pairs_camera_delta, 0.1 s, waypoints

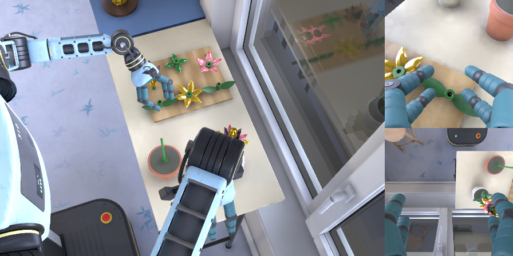R 33 134 830, -1 43 90, -32 -86 40, 112, tips 19 -66 131, 19 66 131, -19 66 131, -19 -66 131. L -96 -85 1375, 50 76 42, -71 64 -30, 40, tips 19 29 131, 19 -27 131, -19 -27 131, -19 27 131. Base. Camera 1263, 0 -43 -90

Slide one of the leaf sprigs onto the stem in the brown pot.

R: position x=+0 y=+0 z=+0 | L: position x=-1 y=+4 z=+7 rotation rx=+0.2 ry=-0.7 rz=-0.7 grip=-8 thumb thumb_x=+0 thumb_y=-3 thumb_z=-1 index index_x=+0 index_y=+2 index_z=-1 middle middle_x=+0 middle_y=+2 middle_z=-1 ring ring_x=+0 ring_y=-2 ring_z=-1 | base forward=+0 left=+0 turn_left=-0.1
